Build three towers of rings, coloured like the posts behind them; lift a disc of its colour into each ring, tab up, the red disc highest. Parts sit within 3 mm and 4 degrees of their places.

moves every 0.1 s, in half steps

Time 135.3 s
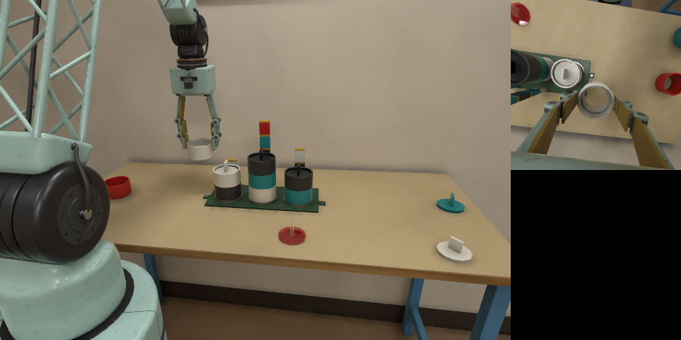C523 R454579502499600501401499517088e437409421

R589452461
R591454461
R593458461
R593458463
R594458464
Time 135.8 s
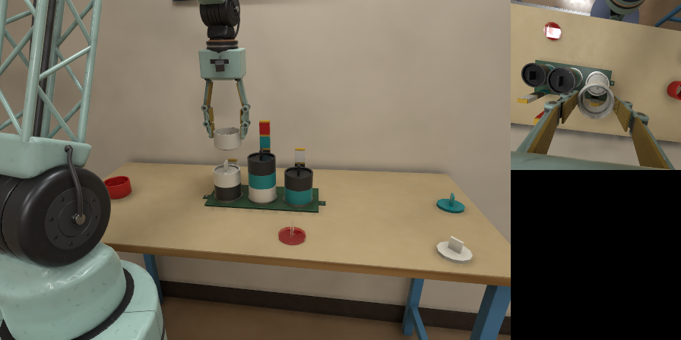C523 R479567491499600501402498517088e445404408

R595462464
R598470466
R602480467
R605494471
R603510473
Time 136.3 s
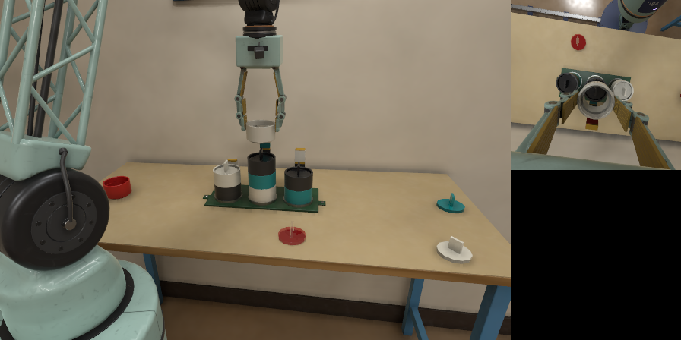C523 R505560482498600501402498517088e455404403

R600528478
R596542480
R581548485
R561548488
R537540492
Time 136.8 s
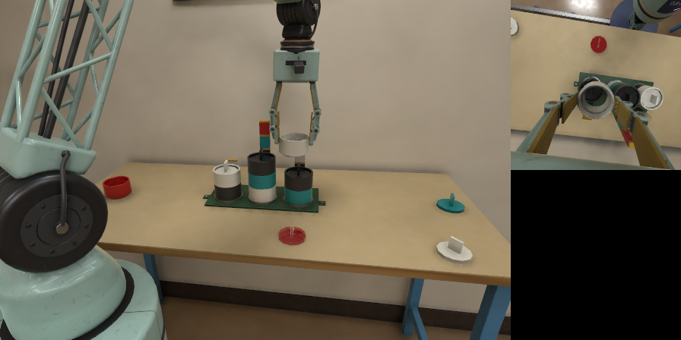C523 R528571477498600500402498517088e470411408

R520530497
R506516499
hold
hold
hold
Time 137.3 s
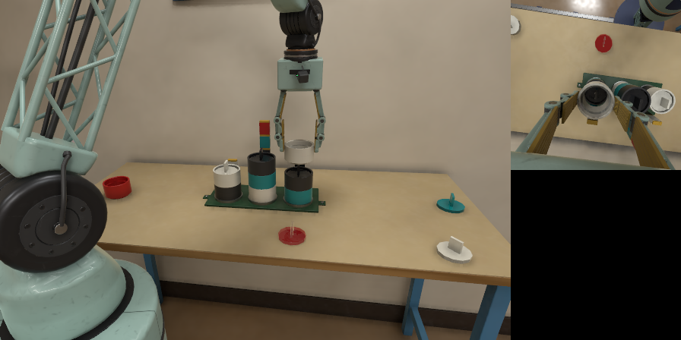C523 R530575476500600500402500517088e472412410

R500512500
R500524500
R502532502
R500528500
R500526500502500500500
